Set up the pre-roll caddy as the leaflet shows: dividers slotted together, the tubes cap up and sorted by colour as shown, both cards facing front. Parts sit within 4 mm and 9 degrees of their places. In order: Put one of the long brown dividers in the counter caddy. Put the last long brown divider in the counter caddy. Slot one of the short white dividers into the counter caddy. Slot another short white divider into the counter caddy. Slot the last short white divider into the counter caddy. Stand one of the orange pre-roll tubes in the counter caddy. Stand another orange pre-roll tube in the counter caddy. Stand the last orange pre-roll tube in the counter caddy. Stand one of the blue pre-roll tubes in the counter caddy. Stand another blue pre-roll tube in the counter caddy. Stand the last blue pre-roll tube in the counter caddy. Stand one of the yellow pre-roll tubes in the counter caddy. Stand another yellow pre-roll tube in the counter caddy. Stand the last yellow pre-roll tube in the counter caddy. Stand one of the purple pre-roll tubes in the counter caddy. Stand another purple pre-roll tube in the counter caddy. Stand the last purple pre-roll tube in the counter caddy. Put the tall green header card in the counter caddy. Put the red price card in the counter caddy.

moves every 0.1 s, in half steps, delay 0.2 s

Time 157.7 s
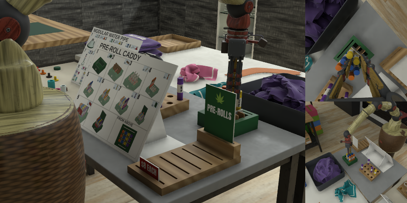C520 R568615586498600499487499401035e495488537

hold
hold
hold
R498482498
R498468500500500500506
R490450506
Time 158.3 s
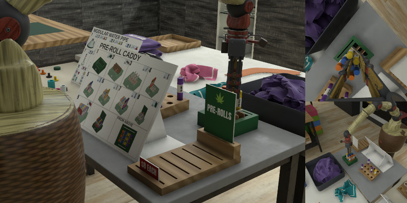C520 R568615586498600499487499401028e495488537

R478446514
R455450533
R431466548
R421478560
R417488562500500500500
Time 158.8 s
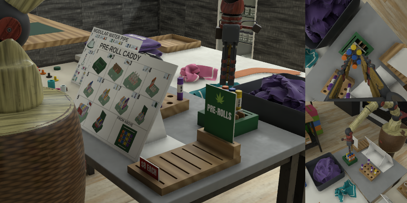C520 R561604591498600500487499401034e490481537

R417492562
R419494562
R419494562
R417494562
R417494562502498500500
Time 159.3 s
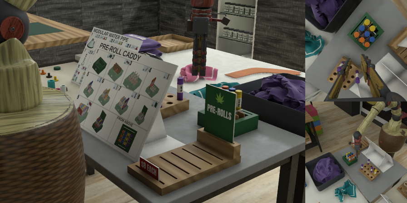C520 R540602608499600499487499401033e478476545

R417494562
R417494562
R419494562
R419496562
R419496562
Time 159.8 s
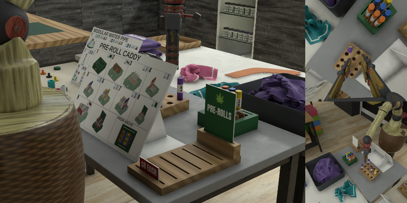C520 R518601625499600499488499401033e467475553

R417500562502500500500
R419506560
R431522550500500500500
R447532539
R470534521
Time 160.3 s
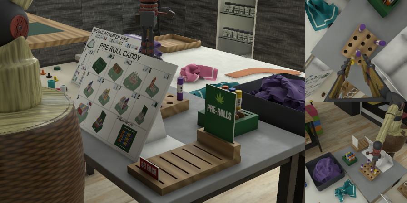C520 R496603642500600500488500401033e456477562

R488526506
R498516496
R500506494
hold
hold
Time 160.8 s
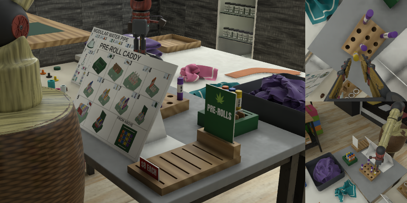C520 R491611647500600499488499401033e454482567

hold
R500506498
R502516496
R502522494
R502518496502500498482
R498512498
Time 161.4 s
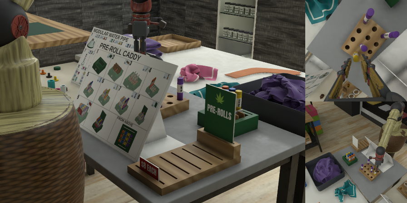C520 R491613646500600499488499401033e455483568

R496504498
R498498498500500500500
hold
R500496496
hold
